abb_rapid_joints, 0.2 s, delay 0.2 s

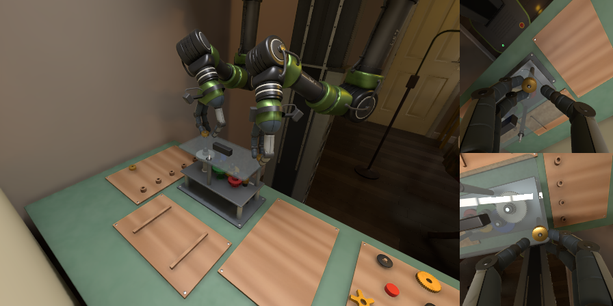R joints -6 -7 124 40 -103 117, 408 -122 167, 0 0 -100, -13 -99 0, 25, tips 0 -19 145, 12 25 148, -12 20 147. L joints -32 -1 118 -39 -103 -118, 434 76 169, -1 0 -100, 72 70 -1, 22, tips 0 15 144, 12 -28 148, -12 -19 146. Torso joints 728. Base. Camera 852 273 459, -69 -49 -53, -61 79 6
T_ROB_R: MoveAbsJ [-6.1,-6.5,124.2,39.5,-102.7,117.4], vmax, fine, tool0;
T_ROB_R: g_MoveTo 24.6;
T_ROB_R: Set_thumb [0.0,-18.9,144.9];
T_ROB_R: Set_index [11.5,25.2,147.5];
T_ROB_R: Set_middle [-11.5,20.4,146.8];
T_ROB_L: MoveAbsJ [-32.1,-0.5,118.1,-39.5,-102.9,-117.7], vmax, fine, tool0;
T_ROB_L: g_MoveTo 21.9;
T_ROB_L: Set_thumb [0.0,15.3,143.6];
T_ROB_L: Set_index [11.5,-28.2,147.9];
T_ROB_L: Set_middle [-11.5,-19.3,146.5];
Set_torso [728.3];
Set_base [0.0,0.0,0.0];

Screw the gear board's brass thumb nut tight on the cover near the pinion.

T_ROB_R: MoveAbsJ [-2.4,-4.4,121.5,40.8,-104.4,115.0], vmax, fine, tool0;
T_ROB_R: g_MoveTo 21.3;
T_ROB_R: Set_thumb [0.0,-20.4,146.0];
T_ROB_R: Set_index [11.5,18.5,147.0];
T_ROB_R: Set_middle [-11.5,18.2,146.8];
T_ROB_L: MoveAbsJ [-36.5,-2.2,119.4,-40.8,-104.8,-114.8], vmax, fine, tool0;
T_ROB_L: g_MoveTo 19.8;
T_ROB_L: Set_thumb [0.0,20.3,145.6];
T_ROB_L: Set_index [11.5,-17.4,145.8];
T_ROB_L: Set_middle [-11.5,-16.7,145.9];
Set_base [-0.9,1.2,0.1];
